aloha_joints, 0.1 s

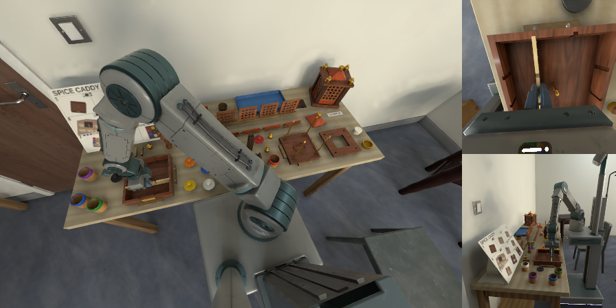R joints -43 43 16 109 -23 31 -12, 335 402 36, 1 0 -100, 100 -6 1, 5. Torso joints 559. Base. Head -17 60. Camera -13 131 733, 48 -14 -87, -29 -96 0
[-0.753, 0.756, 0.283, 1.896, -0.395, 0.544, -0.205, 0.04, 0.559, 0.000, 0.000, 0.000, -0.291, 1.048]

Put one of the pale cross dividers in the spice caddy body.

[-0.754, 0.759, 0.282, 1.896, -0.396, 0.540, -0.204, 0.00, 0.558, 0.000, 0.000, 0.000, -0.290, 1.048]
